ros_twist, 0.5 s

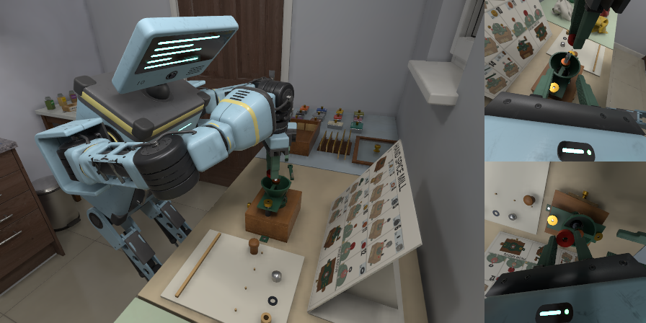R 508 -31 199, 0 0 -100, -56 83 0, 33. L 490 77 188, 23 -83 -50, -96 -26 0, 44. Base. Camera 704 -645 577, -37 80 -48, 91 41 -3

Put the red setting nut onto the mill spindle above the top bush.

right_twist: {linear: {x: 0.002, y: 0.058, z: 0.010}, angular: {x: 0.00, y: 0.00, z: 0.63}}
right_gripper: {position: 0.022}
left_twist: {linear: {x: 0.000, y: 0.000, z: 0.000}, angular: {x: 0.00, y: 0.00, z: 0.00}}
left_gripper: {position: 0.044}
cmd_vel: {linear: {x: 0.000, y: 0.000}, angular: {z: 0.000}}
